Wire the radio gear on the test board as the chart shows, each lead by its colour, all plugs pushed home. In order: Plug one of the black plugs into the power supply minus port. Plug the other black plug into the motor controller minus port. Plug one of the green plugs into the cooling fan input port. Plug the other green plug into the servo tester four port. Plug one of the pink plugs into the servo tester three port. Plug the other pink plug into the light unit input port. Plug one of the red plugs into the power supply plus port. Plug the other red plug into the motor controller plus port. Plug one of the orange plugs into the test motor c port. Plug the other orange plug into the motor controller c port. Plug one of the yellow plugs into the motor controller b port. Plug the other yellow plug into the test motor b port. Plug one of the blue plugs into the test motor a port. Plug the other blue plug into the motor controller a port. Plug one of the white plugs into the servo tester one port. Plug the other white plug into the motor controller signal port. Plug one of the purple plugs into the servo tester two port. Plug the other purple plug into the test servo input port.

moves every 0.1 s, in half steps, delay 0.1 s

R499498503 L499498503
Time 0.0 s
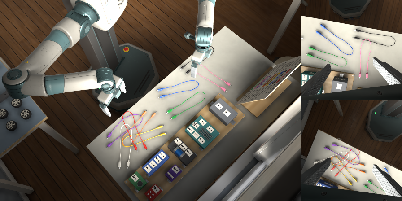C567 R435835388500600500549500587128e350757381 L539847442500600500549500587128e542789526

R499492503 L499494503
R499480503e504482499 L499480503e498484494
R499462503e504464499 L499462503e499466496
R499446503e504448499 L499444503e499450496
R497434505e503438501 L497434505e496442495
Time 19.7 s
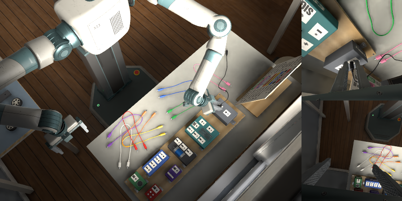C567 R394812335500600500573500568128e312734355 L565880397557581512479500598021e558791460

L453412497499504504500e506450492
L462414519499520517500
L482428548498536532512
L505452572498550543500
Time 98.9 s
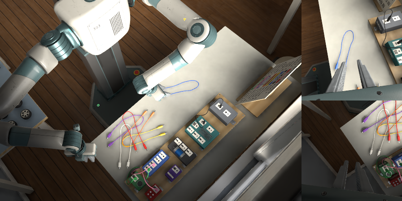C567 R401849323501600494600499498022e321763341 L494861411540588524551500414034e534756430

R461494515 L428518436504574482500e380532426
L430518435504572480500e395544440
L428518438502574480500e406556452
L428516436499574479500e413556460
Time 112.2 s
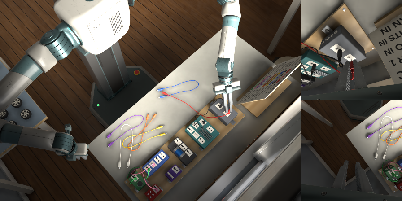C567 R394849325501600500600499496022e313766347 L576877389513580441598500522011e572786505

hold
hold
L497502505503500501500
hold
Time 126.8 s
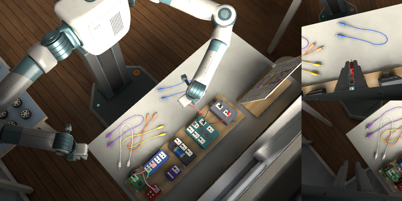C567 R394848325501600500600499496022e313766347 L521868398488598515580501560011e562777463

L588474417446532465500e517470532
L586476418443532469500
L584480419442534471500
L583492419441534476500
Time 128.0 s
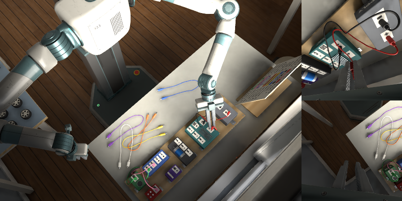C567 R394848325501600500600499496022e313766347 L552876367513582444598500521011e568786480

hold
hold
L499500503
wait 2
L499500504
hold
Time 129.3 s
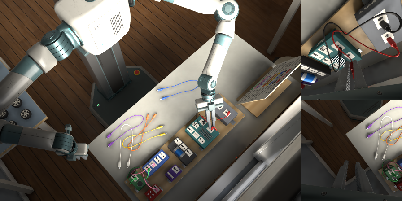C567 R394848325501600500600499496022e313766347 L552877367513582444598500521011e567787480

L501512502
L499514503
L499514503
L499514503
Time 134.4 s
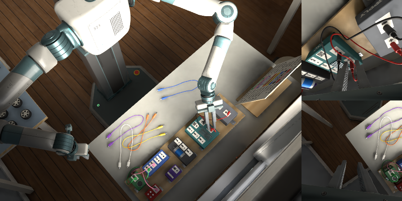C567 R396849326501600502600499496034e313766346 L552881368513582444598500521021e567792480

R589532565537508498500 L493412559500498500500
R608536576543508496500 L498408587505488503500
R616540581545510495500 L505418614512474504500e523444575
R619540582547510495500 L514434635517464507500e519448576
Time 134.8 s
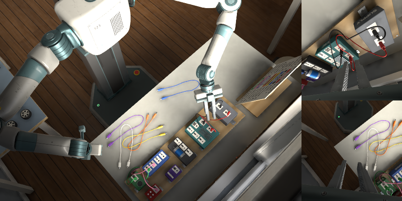C567 R411855336502597523600500492034e327764338 L552867379515582445597500525021e570784489

R619540582547510495500 L519448644520458508500e515452575
R619542582548510492500 L522460647520454510500e513460576
R619540582547510490500e614554468 L525466648521450512500e509464577
R619542582547512490500e610566476 L525472650522450514500e506468580
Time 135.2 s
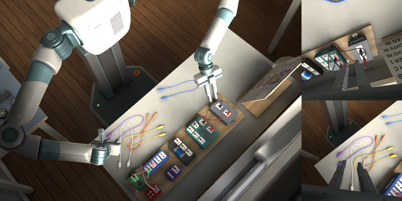C567 R431862350506587549599501486034e348766329 L555858402522588458588500548021e573776503

R618542581547512490500e608572483 L525472650522450516500e501470584
R614552582545512489500 L525476650520450516500e498472587
R608560582541510490500 L527478649518450517500
R591570577535508490500 L527478649517450520500
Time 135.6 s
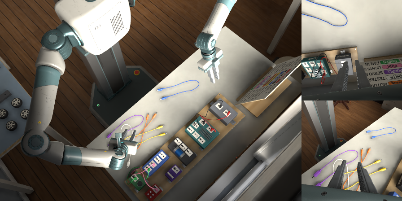C567 R451870363514570570598501480034e366778325 L559854427524594475570501571021e574771518

R572576571527508491500 L525480650515448520500
R546570554517506494500 L525482650513448521500
R525556538 L523482650513448521500
R511534520 L525484650512450523500
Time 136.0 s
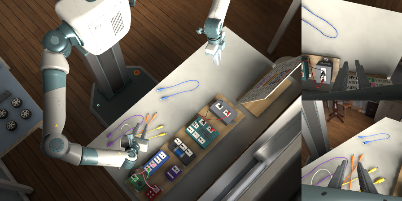C567 R463883374518558580597501477034e379795327 L564851452518598489546501589021e571769538

L525484648510450524500
L524486640508452523500
L521486626504456520500
L514488599503466516500
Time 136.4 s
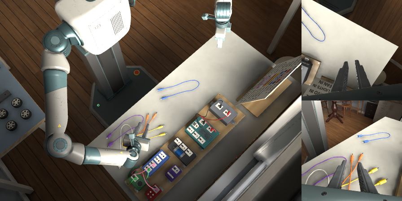C567 R464886376519557580597500477034e381799328 L569849476506600498519501598021e563769560

L511492570502476512500
L505496540
R497500499
L498498507502498499500
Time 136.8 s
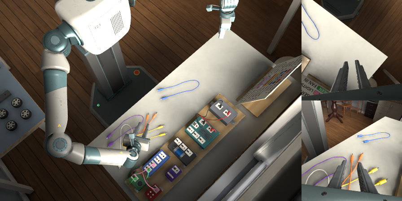C567 R464886376519557580597500476034e381799328 L571848488500600499505501600021e556769572

hold
hold
hold
hold
L497498499
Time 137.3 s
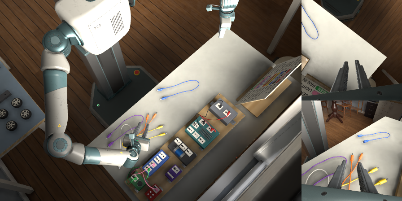C567 R464886376519557580597500477034e381799328 L571848488500600500504500600021e556770572

R495500497 L497496497
hold
hold
hold
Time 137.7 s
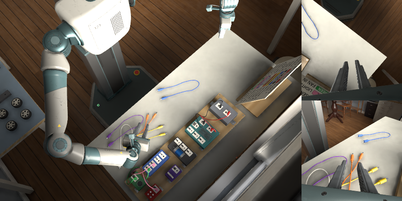C567 R464886376519557580597500477034e381799328 L571847488500600500505500600021e556769572

hold
R501502516500500500486
R506506532
R511514551e518512504
R514520561499502498500e521514506
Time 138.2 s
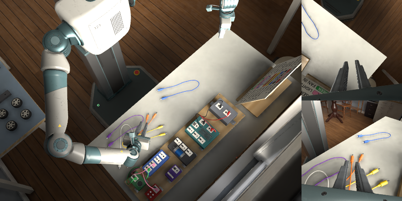C567 R464887379519557580597500477020e381799328 L571847488500600500505500600021e556769572

R514526561
R512528555
R509528539
R505524526
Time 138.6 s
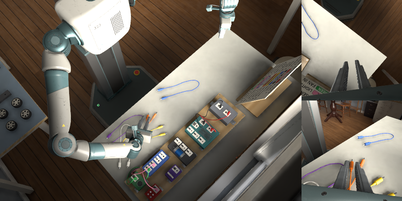C567 R467891388520558579597500476020e384802329 L571847488500600500505500600021e557769572

hold
hold
R498500501
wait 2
R498498501500500500480
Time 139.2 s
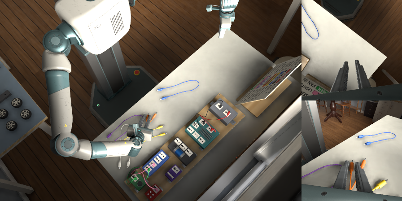C567 R468894391520558579597500476020e386804330 L571847488500600500505500600021e557769572

hold
hold
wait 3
R498476501
R498448501500498500500
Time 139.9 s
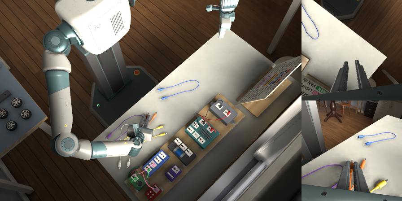C567 R468894391520558579597500476011e386804330 L571847488500600500505500600021e557769572

R499408503494492502500e501430478
R498378507488484502500e514400474
R499358511480476503500e532374475
R498352513474468505500e549358481
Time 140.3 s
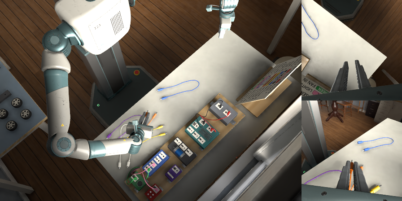C567 R468881391517560578598499479011e385795327 L571847488500600500505500600021e556769572

R498350518470464504500e558354491
R499348522467462503500
R499348522466462501500
R499348522466462499500
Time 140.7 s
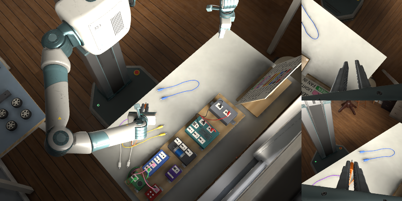C567 R468856394502573569600499498011e393770325 L571847488500600500505500600021e556770572

R498348518468462498500e551362527
R498348513469464496500e544360536
R498346511468464494500
R497346509468462492500
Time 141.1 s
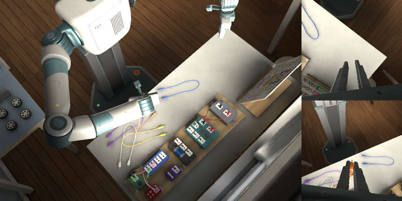C567 R468830397490585552598499520011e401746329 L571847488500600500505500600021e556769572

R496346508469462489500e517376551
R496346506468462487500e508382554
R496346506470462487500e500386557 L496498499
R495344504470462485500e492396558
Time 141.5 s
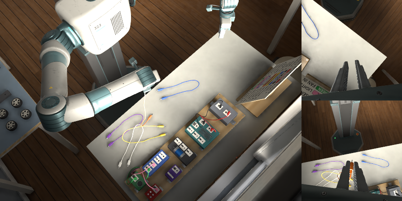C567 R469804398486594532591499541011e404723337 L571847488500600500505500600021e556769572

R497344503471462482500e486404558
R497344503473462482500e477412556
R496344501474462479500e472420554
R500346506476464479500e474428553
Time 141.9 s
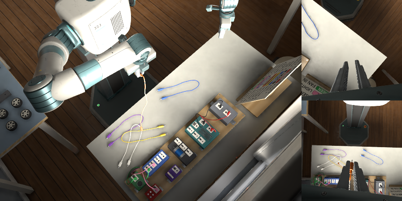C567 R469777399492599512580499561011e401706347 L571848488500600500505500600021e557769572

R520366529482464483500e504438556
R542396556487464487500e544450561
R562444576491466492500e574466557
R573488585493466492500e587482551
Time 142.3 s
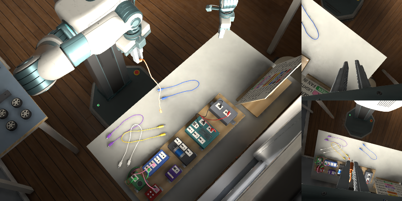C567 R471754403501600500564499576011e400695357 L570847488500600500505500600021e557769571

R574524587495466491500e591496543
R571546586497464491500e591508537
R569562585499466490500e594518534
R570576584499466490500e598524534
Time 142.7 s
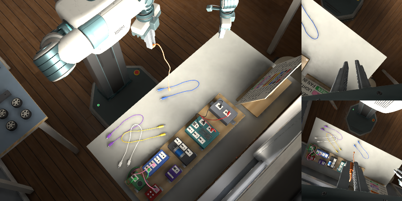C567 R485755417505600496547501588011e415692365 L571848488500600500505500600021e557769571

R573584585499466490500e601530538
R576588586499464490500e602536539
R576596586499464490500e601544542
R570608578498466488500
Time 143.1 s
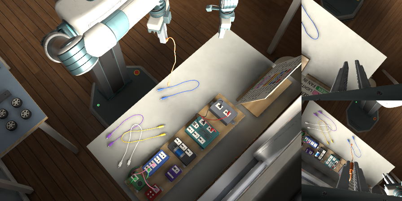C567 R497769431511599496529500596011e432696372 L571847488500600500505500600021e557769571

R547628545498476482500
R521642506498484475500e537550483
R501646466499490471500e509548459
R492642437499494471500e498552444
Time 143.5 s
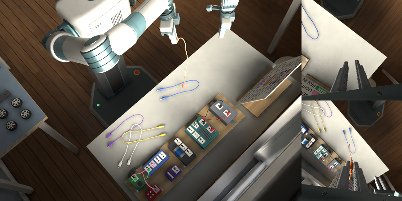C567 R508789441520598497513501599011e444704376 L571848488500600500504500600021e557769571

R491634418499494473500e489562430
R492626408500496475500
R493618397499496477500
R492612389499496479500
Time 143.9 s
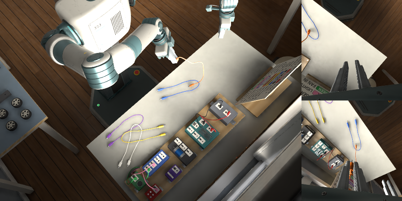C567 R507813428536593497509500600011e443714365 L570847488500600500505500600021e557769571

R490606383497496480500
R490602377497496480500
R491598374498498482500e428606410
R493594372499498484500
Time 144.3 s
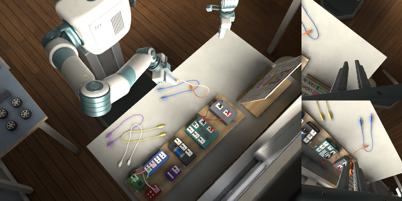C567 R507832408547588498507499600011e435732347 L571847488500600500505500600021e557769572

R496590368497498486500
R495588367498498488500
R498580361498498488500e401598443
R498574357499500490500e397604450
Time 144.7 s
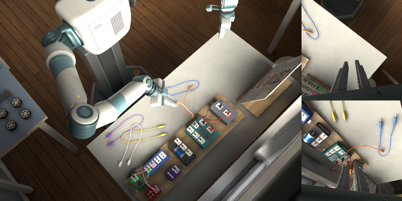C567 R507848386554584498505499600011e420748334 L571847488500600500505500600021e557769572

R501570352499500492500e407588462
R502568356497500492500
R504574380498500494500e455566486
R502584413e470582493
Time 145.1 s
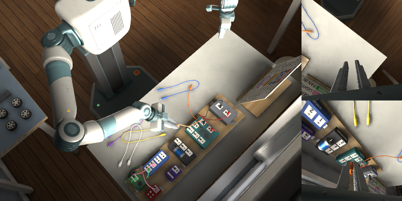C567 R507861362558581498504499600011e404763327 L571847488500600500505500600021e557769572

R502578449e487578498
R500560475e496558501
R497536491e501536502
R497514499499500498500e503514501
